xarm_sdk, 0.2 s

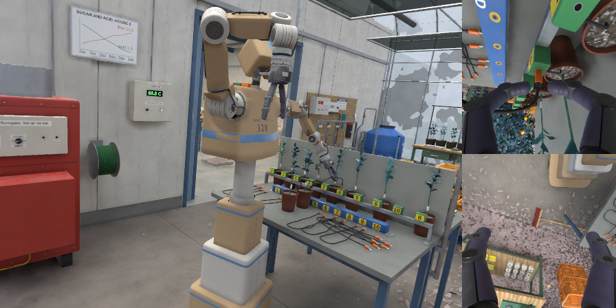R 273 -364 582, 0 0 -100, 0 100 0, 126, tips 0 -74 146, 0 74 147. L 314 645 175, 58 -1 -81, -4 100 -4, 20, tips 0 19 130, 0 -18 131. Base. Camera 648 -1255 625, -49 85 -18, 85 52 9
right.set_servo_cartesian([273.3, -363.5, 582.3, 179.9, 0.0, 180.0])
right.set_gripper_position(850)
right.move_thumb(0.0, -74.4, 146.1)
right.move_index(0.0, 73.6, 146.7)
left.set_servo_cartesian([313.6, 645.0, 174.6, -177.3, 35.6, -176.3])
left.set_gripper_position(132)
left.move_thumb(0.0, 18.6, 129.6)
left.move_index(0.0, -17.6, 131.0)
base.move(0.0, 0.0, 0.0)

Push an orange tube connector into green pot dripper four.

right.set_servo_cartesian([274.5, -363.4, 582.0, 179.9, -0.1, 180.0])
left.set_servo_cartesian([268.4, 639.8, 195.2, -177.2, 24.9, -170.9])
left.set_gripper_position(174)
left.move_thumb(0.0, 20.5, 129.7)
left.move_index(0.0, -21.8, 130.7)
base.move(0.1, 0.0, 0.0)
